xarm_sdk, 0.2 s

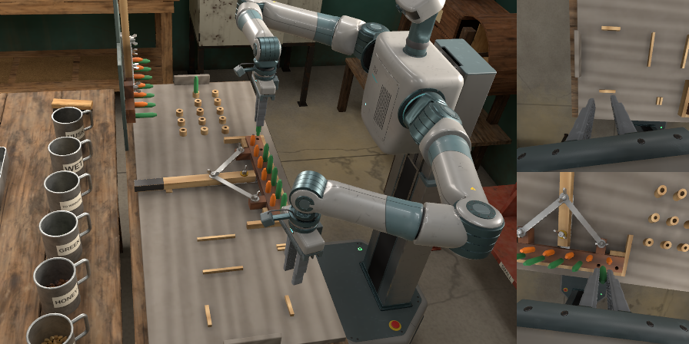R 458 -135 162, 0 -1 -100, 0 -100 1, 15. L 517 515 180, 0 -1 -100, 19 -98 1, 34. Base. Camera 861 1321 1204, -21 -74 -64, -97 21 8
right.set_servo_cartesian([457.9, -134.7, 161.6, 179.7, -0.3, -0.2])
right.set_gripper_position(102)
left.set_servo_cartesian([517.1, 514.5, 180.4, 179.6, 0.0, 10.9])
left.set_gripper_position(227)
base.move(0.0, 0.0, 0.0)

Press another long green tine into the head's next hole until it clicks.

right.set_servo_cartesian([445.7, -122.1, 132.8, 180.0, 0.0, -0.2])
right.set_gripper_position(2)
left.set_servo_cartesian([517.0, 514.1, 180.0, 179.6, 0.1, 10.9])
base.move(0.1, 0.1, 0.0)
